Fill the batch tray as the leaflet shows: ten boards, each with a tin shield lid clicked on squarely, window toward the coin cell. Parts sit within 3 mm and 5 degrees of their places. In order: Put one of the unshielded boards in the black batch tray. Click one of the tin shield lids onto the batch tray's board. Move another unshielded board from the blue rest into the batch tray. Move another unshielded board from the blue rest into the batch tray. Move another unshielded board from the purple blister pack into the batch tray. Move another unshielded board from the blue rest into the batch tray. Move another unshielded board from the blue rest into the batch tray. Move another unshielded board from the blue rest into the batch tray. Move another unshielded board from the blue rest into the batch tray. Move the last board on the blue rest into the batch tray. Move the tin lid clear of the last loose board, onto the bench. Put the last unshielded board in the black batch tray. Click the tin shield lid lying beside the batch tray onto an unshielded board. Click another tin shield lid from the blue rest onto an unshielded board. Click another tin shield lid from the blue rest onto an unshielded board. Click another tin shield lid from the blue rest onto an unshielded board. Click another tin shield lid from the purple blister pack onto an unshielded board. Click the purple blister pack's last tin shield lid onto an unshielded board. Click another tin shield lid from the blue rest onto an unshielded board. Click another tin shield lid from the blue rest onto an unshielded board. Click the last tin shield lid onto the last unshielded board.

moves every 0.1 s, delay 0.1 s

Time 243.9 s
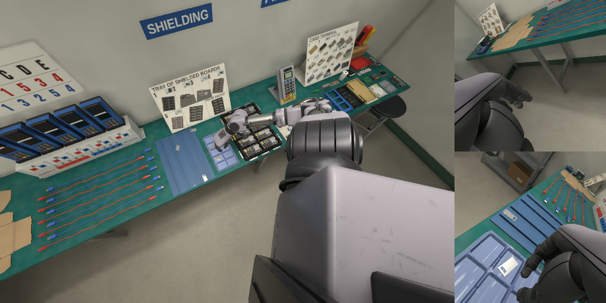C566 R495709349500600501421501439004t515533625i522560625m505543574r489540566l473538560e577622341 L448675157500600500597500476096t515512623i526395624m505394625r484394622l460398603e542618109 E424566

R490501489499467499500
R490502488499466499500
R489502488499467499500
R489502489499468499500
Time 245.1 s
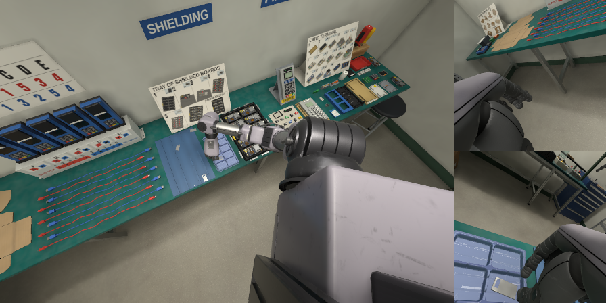C566 R487712340500600500504500400004t515533625i522560625m505543574r489540566l473538560e549640328 L448675157500600500597500476096t515512623i526395624m505394625r484394622l460398603e542618109 E424566

R505512500500501499500
R506516500
R505516501500501500500
R503513501
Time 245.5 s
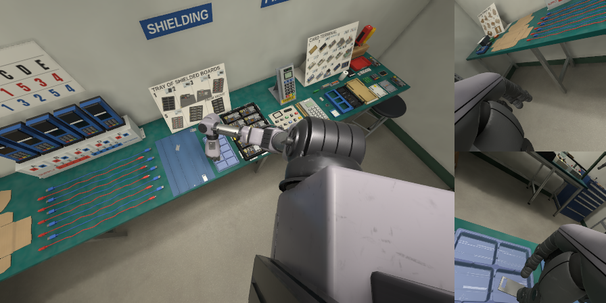C566 R488717340501600500503500400004t515533625i522560625m505543574r489540566l473538560e547641326 L448675157500600500597500476096t515512623i526395624m505394625r484394622l460398603e542617109 E424566

R502509500
R500505500
hold
Ri500502501
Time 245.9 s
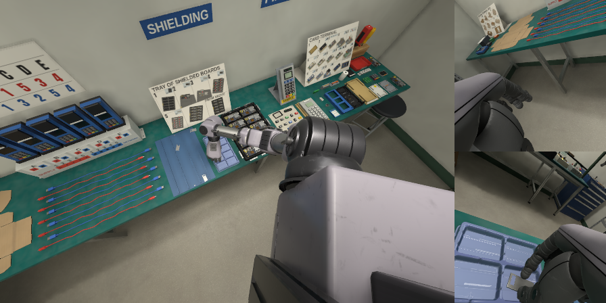C566 R489720340501600500503500400001t515535624i521559625m505543574r489540566l473538560e546641325 L448675157500600500597500476096t515512623i526395624m505394625r484394622l460398603e542618109 E424566

Rt500500501i500500501
Rt500504500i500497500
Ri500495500
Rt500505500i500494500
Rt500505500i500495500
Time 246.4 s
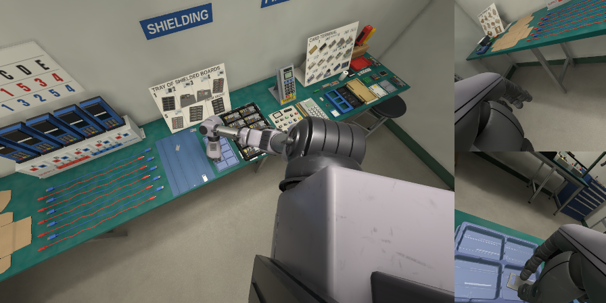C566 R489720340501600500503500400000t515538624i521555626m505543574r489540566l473538560e546641325 L448675157500600500597500476096t515512623i526395624m505394625r484394622l460398603e542618109 E424566

Rt500504500i500495500
Rt500502499i500496499
Rt500506497i499492496m500500497r500500498l500500498
R500501499r500500497
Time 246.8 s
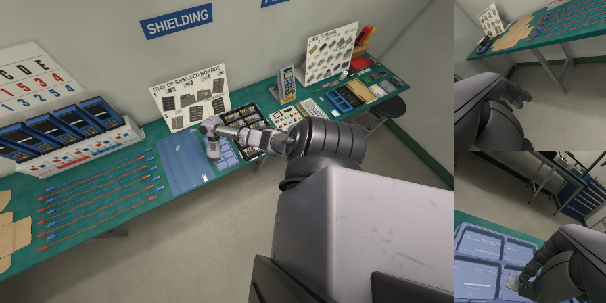C566 R489720340501600500503500400000t515539625i521553626m505543573r489540565l473538559e546641325 L448675157500600500597500476096t515512623i526395624m505394625r484394622l460398603e542618109 E424566

R500497500m500500497r500500497l500500497
R500492500m500500497r500500497
R500486500
R501483500m500500497r500500497l500500498
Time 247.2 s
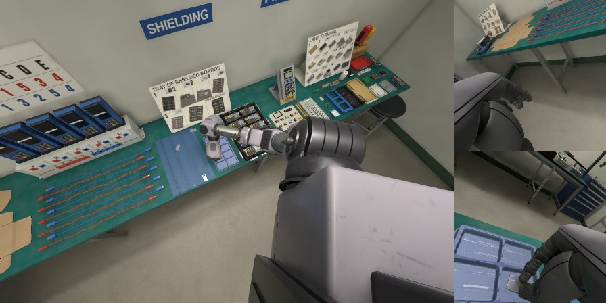C566 R489717340501600500503500400000t514538624i521553625m505544569r489540562l473538556e549641326 L448675157500600500597500476096t515512623i526395624m505394625r484394622l460398603e542617109 E424566

R501488500
Rm500500497r500501497l500500498
hold
Rm500501498l500501498
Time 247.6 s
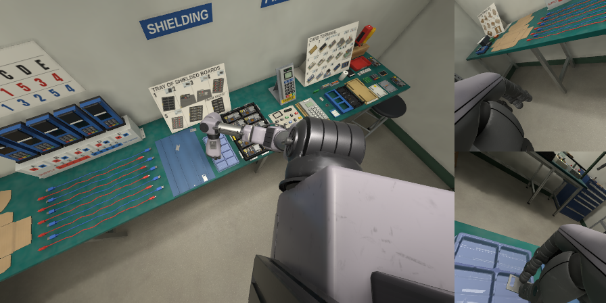C566 R489714340501600500503500400000t514538624i521553625m505544566r488541558l473538554e550640328 L448675157500600500597500476096t515512623i526395624m505394625r484394622l460398603e542617109 E424566

R500500501m500501498r500501499
R501498503500503500500
R501497505500506500500
R503497506500508500500
R503498507500510500500
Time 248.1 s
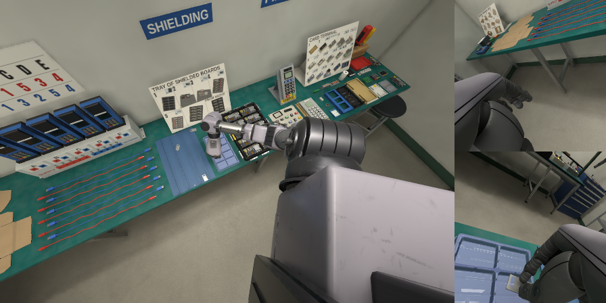C566 R490713342501600500497500400000t514538624i521553625m505545564r488542557l473539553e553638330 L448675157500600500597500476096t515512623i526395624m505394625r484394622l460398603e542617109 E424566

R503498507500510500500
R503499507500510500500
R503499507500510501500
R504499507500510501500
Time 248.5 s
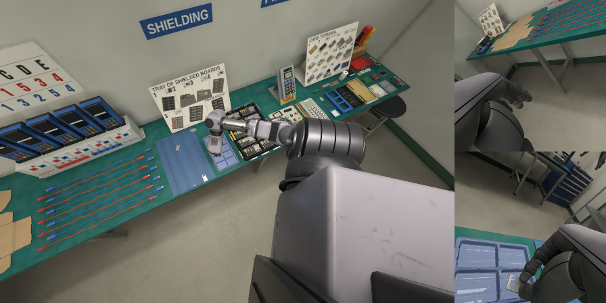C566 R491712344501600500482500402000t514538624i521553625m505545564r488542557l473539553e557635333 L448675157500600500597500476096t515512623i526395624m505394625r484394622l460398603e542617109 E424566

R504499508500509500500
R503499507499509500500
R503499507500510500500
R504499507500510500500
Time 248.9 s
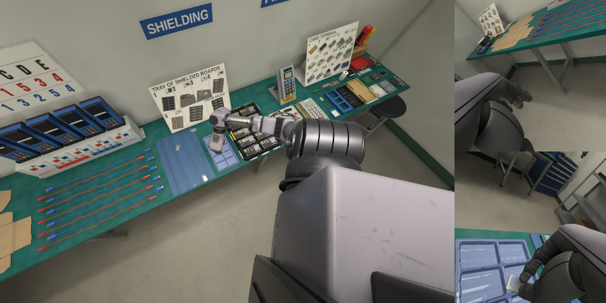C566 R492712348501600500468500405000t514538624i521553625m505545564r488542557l473539553e561632337 L448675157500600500597500476096t515512623i526395624m505394625r484394622l460398603e542617109 E424566

R504500508500510501500
R503500508500510501500
R503500507500509500500
R503499507500509500500
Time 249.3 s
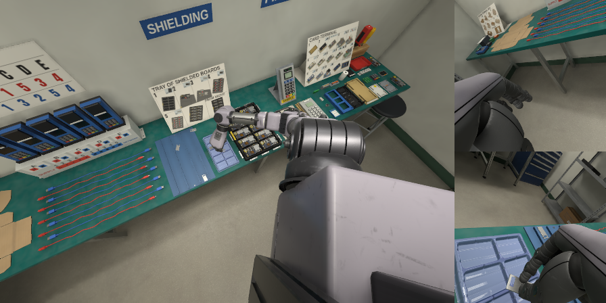C566 R494712351500600500454500411000t514538624i521553625m505545564r488542557l473539553e565628339 L448675157500600500597500476096t515512623i526395624m505394625r484394622l460398603e542617109 E424566

R503499507500510500500
R504500507500510500500
R504500506500509500500
R503500507500509500500
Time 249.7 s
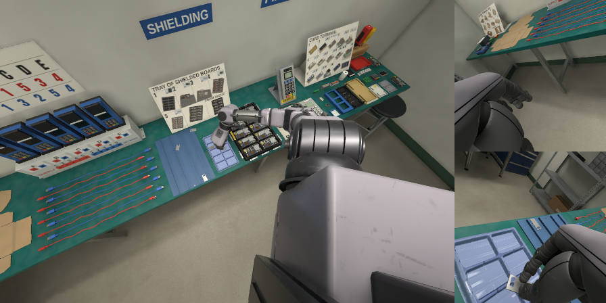C566 R495712354501600500442500419000t514538624i521553625m505545564r488542557l473539553e569625342 L448675157500600500597500476096t515512623i526395624m505394625r484394622l460398603e542617109 E424566

R503499508500510501500
R503500507500510501500
R503500507500509500500
R503500507500510500500
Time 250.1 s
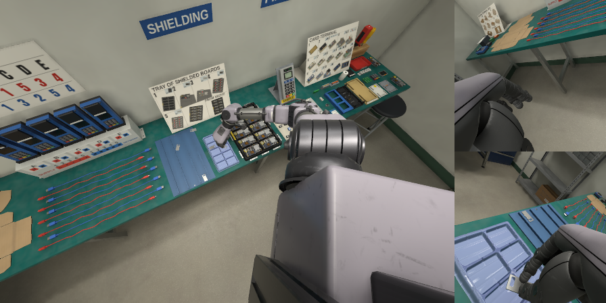C566 R496711357500600499431500428000t514538624i521553625m505545564r488542557l473539553e572622343 L448675157500600500597500476096t515512623i526395624m505394625r484394622l460398603e542617109 E424566

R503500507500510500500
R504500507500510500500
R503500507500509500500
R504500507501509500500
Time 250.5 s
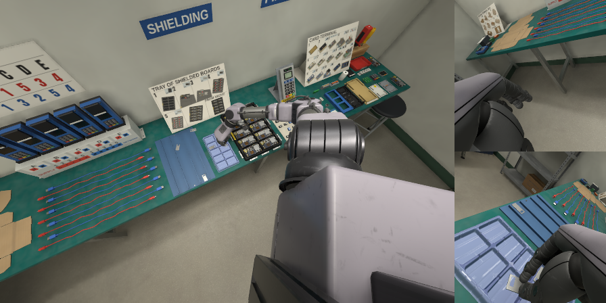C566 R498711360500600499421500439000t514538624i521553625m505545564r488542557l473539553e574619345 L448675157500600500597500476096t515512623i526395624m505394625r484394622l460398603e542617109 E424566

R503500508501510500500
R503500507500510500500
R503500507500510501500
R504500507500510500500
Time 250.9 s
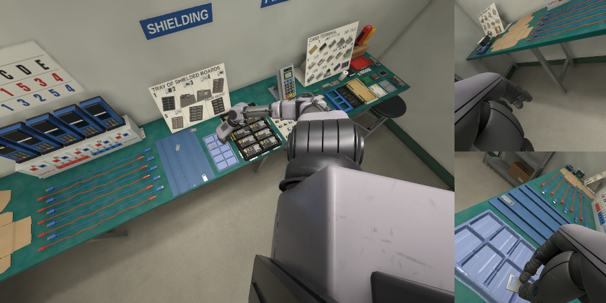C566 R499711363500600500413500451000t514538624i521553625m505545564r488542557l473539553e577616346 L448675157500600500597500476096t515512623i526395624m505394625r484394622l460398603e542617109 E424566

R504500507500510500500
R503500507500509500500
R503500507500509500500
R503500507500510500500
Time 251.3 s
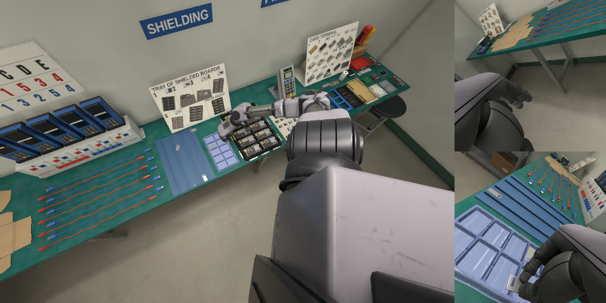C566 R500711366500600499407500464000t514538624i521553625m505545564r488542557l473539553e579614347 L448675157500600500597500476096t515512623i526395624m505394625r484394622l460398603e542617109 E424566

R503500507500510500500
R503500507500509500500
R503500508501510500500
R503500508501510500500
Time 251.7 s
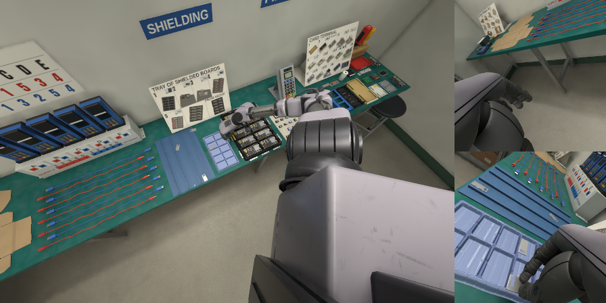C566 R502711370500600499402500478000t514538624i521553625m505545564r488542557l473539553e580612347 L448675157500600500597500476096t515512623i526395624m505394625r484394622l460398603e542617109 E424566

R503500507500510501500
R503500507500510501500
R504500507500509500500
R504501507500509500500
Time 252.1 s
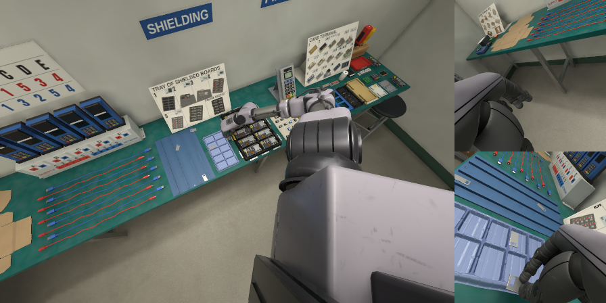C566 R503711373500600499400500493000t514538624i521553625m505545564r488542557l473539553e582612346 L448675157500600500597500476096t515512623i526395624m505394625r484394622l460398603e542617109 E424566

R503501507501510500500
R504501507501510500500
R504500507500510500500
R503500508500510500500
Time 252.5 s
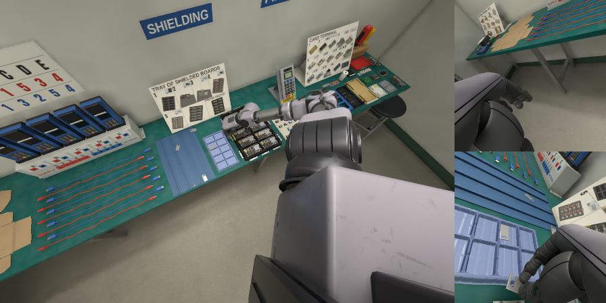C566 R505712376500600500400500507000t514538624i521553625m505545564r488542557l473539553e584612344 L448675157500600500597500476096t515512623i526395624m505394625r484394622l460398603e542617109 E424566

R503500508500510500500
R503501507500510500500
R503501507501510500500
R503501507501509500500
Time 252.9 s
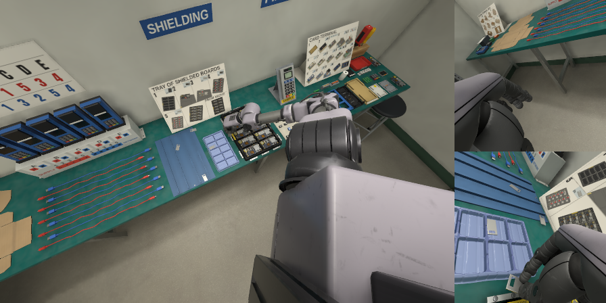C566 R506711379500600499402500522000t514538624i521553625m505545564r488542557l473539553e586614342 L448675157500600500597500476096t515512623i526395624m505394625r484394622l460398603e542617109 E424566

R503501507500509500500
R503500507500510500500
R503500507500510500500
R504501507500510500500
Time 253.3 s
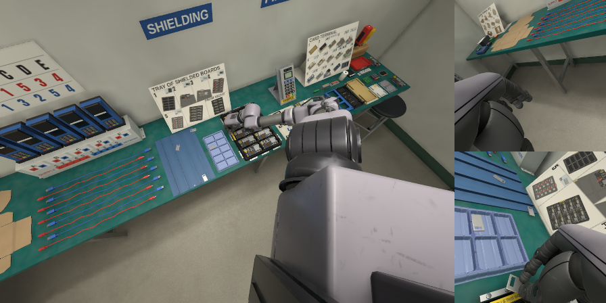C566 R507712382500600499407500536000t514538624i521553625m505545564r488542557l473539553e587616340 L448675157500600500597500476096t515512623i526395624m505394625r484394622l460398603e542617109 E424566

R503501507500510500500
R503501507501510500500
R503501507501510500500
R503501507500509500500
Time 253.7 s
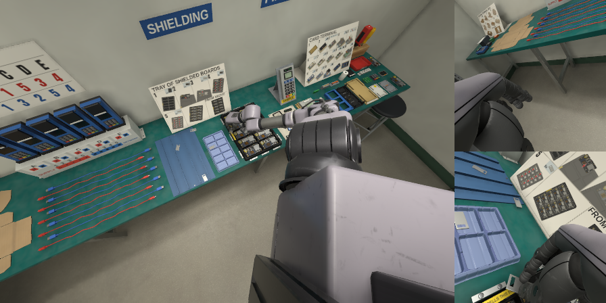C566 R509712385500600500413500549000t514538624i521553625m505545564r488542557l473539553e587618338 L448675157500600500597500476096t515512623i526395624m505394625r484394622l460398603e542617109 E424566

R502500505
R501500502500502500500
R500500500
hold
